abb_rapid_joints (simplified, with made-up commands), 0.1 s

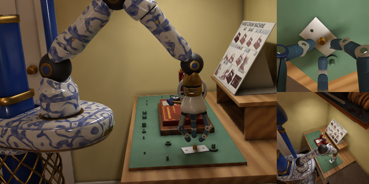R joints -2 42 17 103 -18 38 -19, 515 118 61, 0 1 -100, 67 74 0, 31, tips 0 -24 147, 20 12 147, -20 12 147. Torso joints 518. Base. Camera 797 -922 482, -41 88 -23, 91 40 -7
MoveAbsJ [-1.5,42.4,16.8,102.5,-18.1,37.6,-19.0], v10, fine, tool0;
g_MoveTo 31.3;
Set_thumb [0.0,-24.0,146.7];
Set_index [20.4,11.7,146.6];
Set_middle [-20.4,11.6,146.6];
Set_torso [517.8];
Set_base [0.0,0.0,0.0];

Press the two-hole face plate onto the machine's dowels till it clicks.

MoveAbsJ [-1.7,42.8,16.6,102.4,-18.2,37.4,-18.8], v20, fine, tool0;
Set_thumb [0.0,-23.8,146.6];
Set_index [20.7,12.3,146.6];
Set_middle [-20.0,11.6,146.0];
Set_base [0.0,0.1,0.0];
